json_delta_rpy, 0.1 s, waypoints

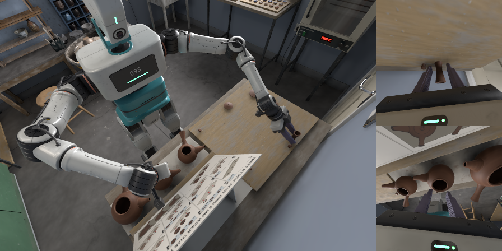R 465 -156 160, -40 13 -91, -31 -95 0, 45. L 703 488 40, 63 32 -71, -46 89 0, 47. Base. Camera 758 -133 836, -48 27 -84, 60 80 -9

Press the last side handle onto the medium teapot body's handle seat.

{"left": {"position": {"x": -0.2, "y": 0.2, "z": 0.3}, "rotation": {"roll": -0.5, "pitch": 0.1, "yaw": 0.0}, "grip": 0.05}, "base": {"forward": 0.0, "left": -0.1, "turn_left": 0.0}}
